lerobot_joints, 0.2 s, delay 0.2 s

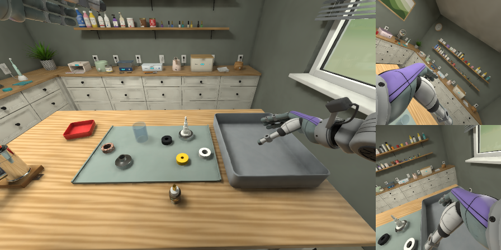R joints 63 80 -34 129 52 -45 102, 520 -228 174, 36 68 -64, 88 -47 0, 96, tips 15 -12 123, 21 106 124, 4 106 125, -12 107 122. L joints 99 40 -15 134 35 -108 118, 500 194 464, 79 -57 -22, -60 -80 -5, 96, tips 15 12 123, 21 -106 124, 4 -106 125, -13 -107 122. Torso joints 417. Base. Head 1 35. Camera 179 1 434, 81 1 -58, 1 -100 0
{"right_j1.pos": 62.8, "right_j2.pos": 80.4, "right_j3.pos": -34.0, "right_j4.pos": 128.9, "right_j5.pos": 52.1, "right_j6.pos": -45.1, "right_j7.pos": 102.5, "right_grip.pos": 100, "right_thumb_x.pos": 15.0, "right_thumb_y.pos": -12.1, "right_thumb_z.pos": 123.1, "right_index_x.pos": 21.1, "right_index_y.pos": 105.7, "right_index_z.pos": 124.2, "right_middle_x.pos": 4.0, "right_middle_y.pos": 106.4, "right_middle_z.pos": 125.3, "right_ring_x.pos": -12.5, "right_ring_y.pos": 106.8, "right_ring_z.pos": 121.6, "left_j1.pos": 99.1, "left_j2.pos": 39.9, "left_j3.pos": -15.4, "left_j4.pos": 134.4, "left_j5.pos": 35.1, "left_j6.pos": -107.8, "left_j7.pos": 118.0, "left_grip.pos": 100, "left_thumb_x.pos": 15.0, "left_thumb_y.pos": 12.0, "left_thumb_z.pos": 123.1, "left_index_x.pos": 21.1, "left_index_y.pos": -105.6, "left_index_z.pos": 124.2, "left_middle_x.pos": 4.0, "left_middle_y.pos": -106.2, "left_middle_z.pos": 125.3, "left_ring_x.pos": -12.6, "left_ring_y.pos": -106.9, "left_ring_z.pos": 121.5, "t1.pos": 416.7, "forward.pos": 0.0, "left.pos": 0.0, "turn_left.pos": 0.0, "pan.pos": 0.7, "tilt.pos": 35.5}

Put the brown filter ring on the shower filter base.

{"right_j1.pos": 62.6, "right_j2.pos": 80.4, "right_j3.pos": -34.1, "right_j4.pos": 128.9, "right_j5.pos": 51.9, "right_j6.pos": -44.9, "right_j7.pos": 102.5, "right_grip.pos": 100, "right_thumb_x.pos": 14.9, "right_thumb_y.pos": -12.0, "right_thumb_z.pos": 123.1, "right_index_x.pos": 21.1, "right_index_y.pos": 105.6, "right_index_z.pos": 124.3, "right_middle_x.pos": 3.9, "right_middle_y.pos": 106.3, "right_middle_z.pos": 125.3, "right_ring_x.pos": -12.6, "right_ring_y.pos": 106.7, "right_ring_z.pos": 121.6, "left_j1.pos": 90.3, "left_j2.pos": 51.5, "left_j3.pos": -20.2, "left_j4.pos": 132.6, "left_j5.pos": 35.4, "left_j6.pos": -95.8, "left_j7.pos": 120.9, "left_grip.pos": 100, "left_thumb_x.pos": 15.0, "left_thumb_y.pos": 12.0, "left_thumb_z.pos": 123.1, "left_index_x.pos": 21.1, "left_index_y.pos": -105.6, "left_index_z.pos": 124.2, "left_middle_x.pos": 4.0, "left_middle_y.pos": -106.2, "left_middle_z.pos": 125.3, "left_ring_x.pos": -12.6, "left_ring_y.pos": -106.9, "left_ring_z.pos": 121.5, "t1.pos": 417.8, "forward.pos": 0.0, "left.pos": 0.0, "turn_left.pos": 0.0, "pan.pos": 0.7, "tilt.pos": 35.4}
